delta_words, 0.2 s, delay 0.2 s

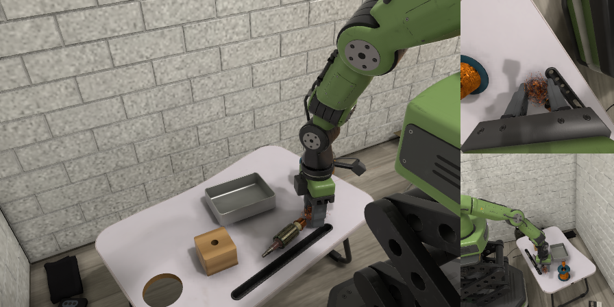R 151 619 647, 0 100 0, 16 0 -99, 39. Camera 900, -4 56 83, 100 7 0

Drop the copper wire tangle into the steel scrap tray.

R left 21 up 64 away 9 tipaway 3 ccw 2 tipleft 3 close 10
